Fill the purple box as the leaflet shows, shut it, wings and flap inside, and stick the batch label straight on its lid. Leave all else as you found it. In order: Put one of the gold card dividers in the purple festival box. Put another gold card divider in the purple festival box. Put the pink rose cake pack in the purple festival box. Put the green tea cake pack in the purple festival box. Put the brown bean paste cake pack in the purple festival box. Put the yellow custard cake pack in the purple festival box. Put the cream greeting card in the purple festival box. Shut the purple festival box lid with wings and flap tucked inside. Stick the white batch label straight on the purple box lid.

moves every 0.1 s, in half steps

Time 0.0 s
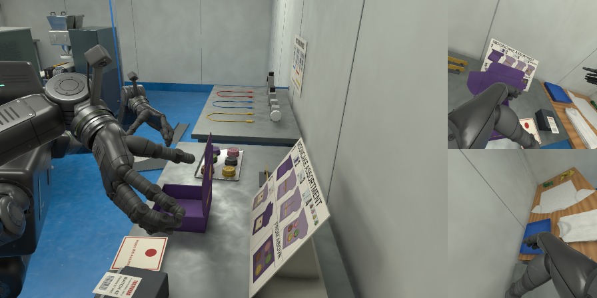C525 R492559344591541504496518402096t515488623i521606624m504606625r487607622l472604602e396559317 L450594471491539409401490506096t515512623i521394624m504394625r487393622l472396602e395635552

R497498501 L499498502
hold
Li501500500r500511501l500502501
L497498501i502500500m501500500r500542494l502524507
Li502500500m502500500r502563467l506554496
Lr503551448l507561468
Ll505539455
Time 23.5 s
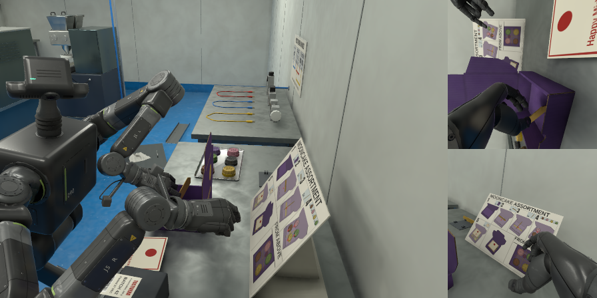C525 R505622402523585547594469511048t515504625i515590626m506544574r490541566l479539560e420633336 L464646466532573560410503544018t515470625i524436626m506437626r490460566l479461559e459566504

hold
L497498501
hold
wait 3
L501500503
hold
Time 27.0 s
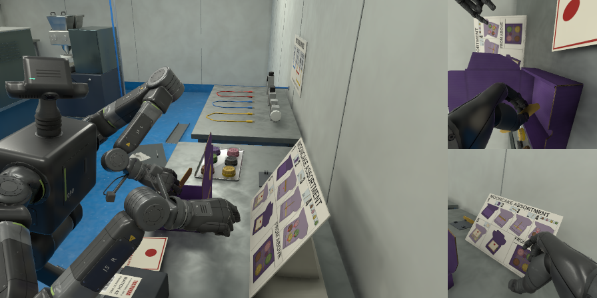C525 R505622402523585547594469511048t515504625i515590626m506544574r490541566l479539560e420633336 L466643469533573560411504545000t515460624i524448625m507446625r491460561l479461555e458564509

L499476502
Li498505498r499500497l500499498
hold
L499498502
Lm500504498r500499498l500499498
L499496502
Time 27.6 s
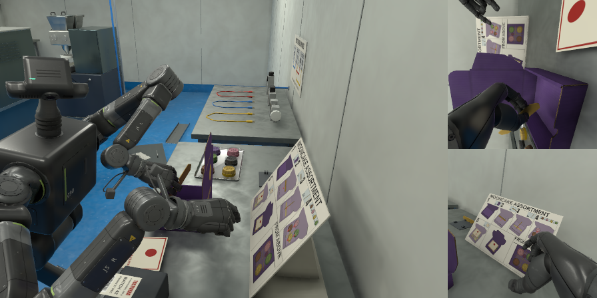C525 R505622402523585547594469511048t515504625i515590626m506544574r490541566l479539560e420633336 L466641469533573560411504545000t515460624i524447625m506446624r490460558l478459552e457563511

L502494497496496499500
L508492491489490498500r500498499
L515486481478482497500
L519482476468476497500
L520482478461472500500
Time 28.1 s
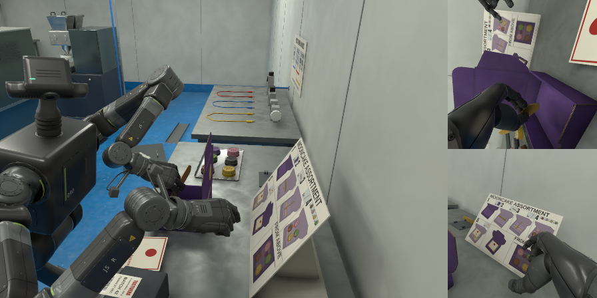C525 R505622402523585547594469511048t515504625i515590626m506544574r490541566l479539560e420633336 L469639465528580553406510534000t515460624i524447625m506446625r490458556l478459551e457563512

L518486481460470502500
L516496484461472507500
L514504487464474509500e509518526
L509510494473482511500
L507508497483488507500
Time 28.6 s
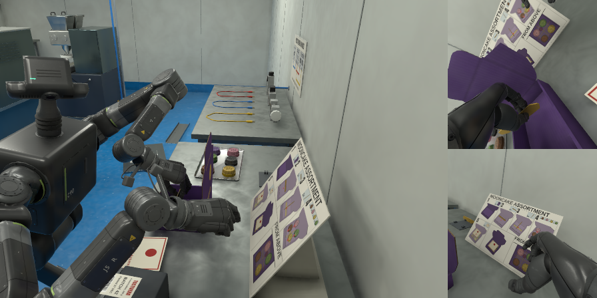C525 R505622402523585547594469511048t515504625i515590626m506544574r490541566l479539560e420633336 L472640460513594531401511508000t515460624i524447625m506446625r490458556l478459551e460567519

hold
hold
L497498501500500500500
hold
hold
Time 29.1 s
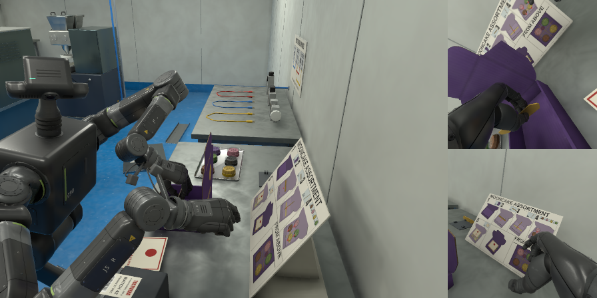C525 R505622402523585547594469511048t515504625i515590626m506544574r490541566l479539560e420633336 L473640460510595528401509505000t515460624i524447625m506446625r490458556l478459551e460569520

L498508503
L498518503
L498534503
L499546502
L499554502
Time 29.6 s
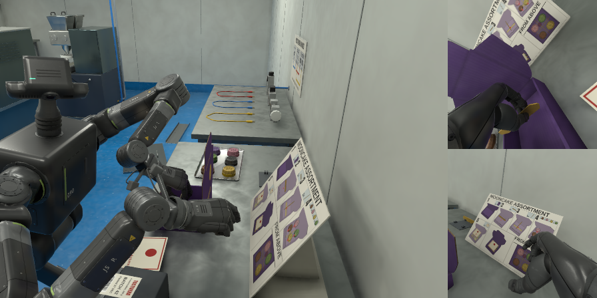C525 R505622402523585547594469511048t515504625i515590626m506544574r490541566l479539560e420633336 L473647460510595528401509505000t515460624i524447625m506446625r490458556l478459551e462572518

L499552502
L499538502
L498526503
L498512503
hold
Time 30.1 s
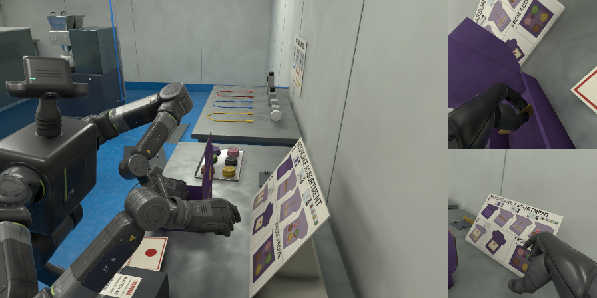C525 R505622402523585547594469511048t515504625i515590626m506544574r490541566l479539560e420633336 L473656460510595528401509505000t515460624i524447625m506446625r490458556l478459551e465578516

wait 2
L499498502
L499500502
L499504502
L499508502e501500496
L499508502
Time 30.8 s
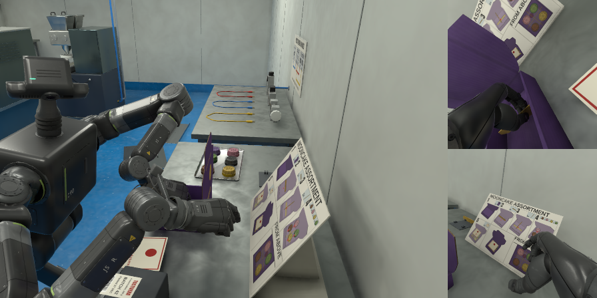C525 R505622402523585547594469511048t515504625i515590626m506544574r490541566l479539560e420633336 L473658460510595528401509505000t515460624i524447625m506446625r490458556l478459551e465579515

L499504502
hold
L499500502
hold
hold
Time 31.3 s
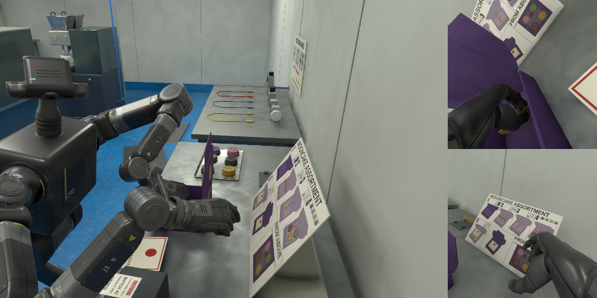C525 R505622402523585547594469511048t515504625i515590626m506544574r490541566l479539560e420633336 L473658460510595528401509505000t515460624i524448625m506446624r490458556l478459551e465579515

L499498502
hold
Lt502490496
hold
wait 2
Lt501495498i500503499m500503499
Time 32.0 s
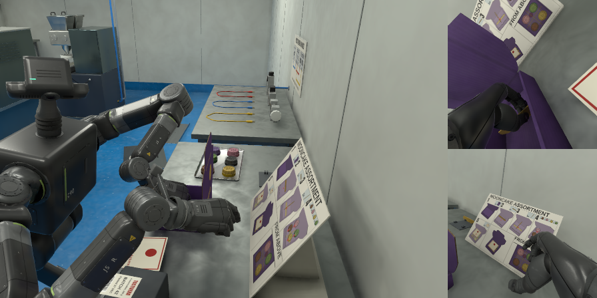C525 R505622402523585547594469511048t515504625i515590626m506544574r490541566l479539560e420633336 L473658460510595528401509505000t515460624i524448625m506446625r490458556l478459551e465579515

L496498502t500499500i500501500m500501500
Lt500501500i500499500m500499500
Lt500501500i500498500m500498500
Lt500502500i500497500m500497500
Lt500502500i500497500m500497500
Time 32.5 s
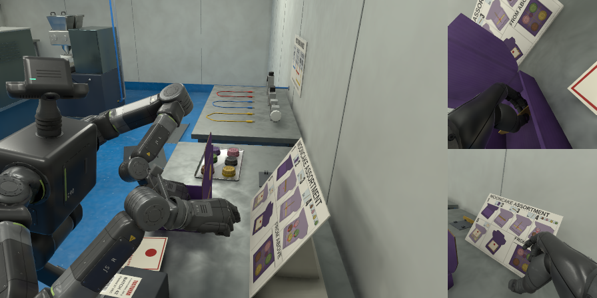C525 R505622402523585547594469511048t515504625i515590626m506544574r490541566l479539560e420633336 L473658460510595528401509505003t515462624i524445625m506444625r490458556l478459551e465579515

Lt500506500i500493500m500494500r500502502l500501502
L499498502r500502506l500502505
Li500495500r500500505l500501504
Lt500502500r500500503
Lr500500502l501500502
Lr500500502
Lr500500502l500500502
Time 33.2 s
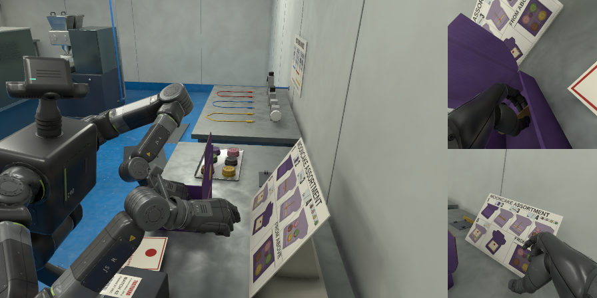C525 R505622402523585547594469511048t515504625i515590626m506544574r490541566l479539560e420633336 L473658460510595528401509505015t515468624i524438625m506438625r490459563l479460557e465579515

Lr500500502l500500502
Lr500500502
Lt500503500i500497500m500497500r500500502l500500502
Lt500508500i500493500m500492500
Lr500501501
Ll501501501
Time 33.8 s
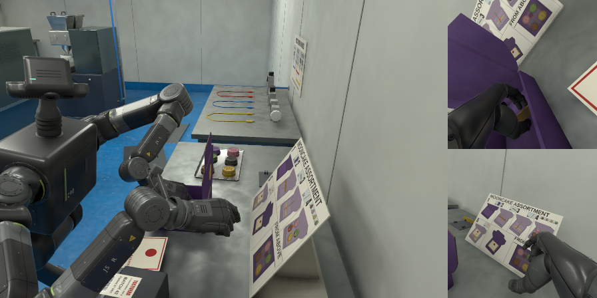C525 R505622402523585547594469511048t515504625i515590626m506544574r490541566l479539560e420633336 L473658460510595528401509505028t515475624i524432625m506431625r490460566l478460559e465579515

hold
L499494502
L499488502
L499480502
L498470503
L498456503
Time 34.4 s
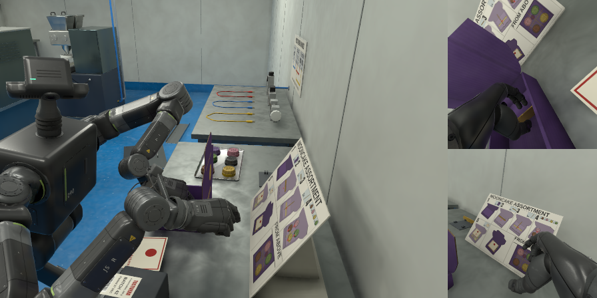C525 R505622402523585547594469511048t515504625i515590626m506544574r490541566l479539560e420633336 L473655460510595528401509505030t515476624i524431625m506430625r490460566l479461560e464577516

L498440499t500499500i500502500m500501500
L501424488t500496500i500505500m500504500
L503410475499502497500e476454496
L506400460500506493500i500504500m500504500e471446485
L509392448501508491500t500497500m500503500
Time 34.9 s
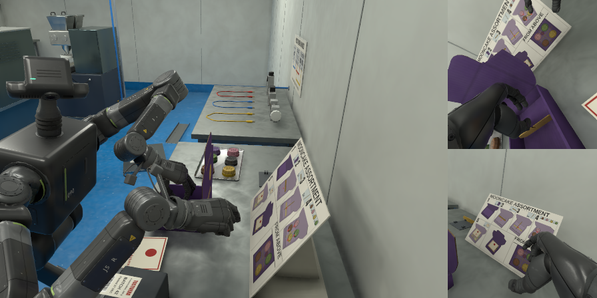C525 R505622402523585547594469511048t515504625i515590626m506544574r490541566l479539560e420633336 L474635455513595528401512507022t515472624i524436625m506434625r490460566l479461560e459567517

L515390443501506491500t500499500m500501500l500500499
L523392443500506490500t500501500m500501500
L536398447498504492500t501500500i500501500
L548404455499502494500t501496499i499503499m500502499r500500499e479474471
L568420472498498499500t500500501i499500500m500499500r500500501e488486479
